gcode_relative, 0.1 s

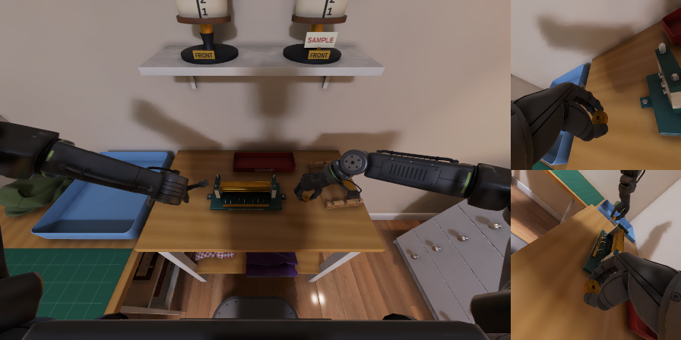R 448 -175 79, 0 0 -100, 11 99 0, 20, tips 13 22 104, 20 55 105, 5 55 105, -8 35 47, -18 35 43. L 450 245 80, 0 1 -100, -83 -56 0, 20, tips 12 -22 104, 20 -53 105, 5 -54 106, -8 -35 47, -18 -35 43. Base. Head 0 49. Camera 132 0 587, 66 0 -75, 0 -100 0

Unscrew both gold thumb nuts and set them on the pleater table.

T1 G91 G1 X-0.5 Y-0.1 Z-12.4 A0.0 B0.2 C-2.2 S5.5
T2 G91 G1 X0.8 Y-0.2 Z-11.9 A0.1 B-0.4 C-2.6 S4.9
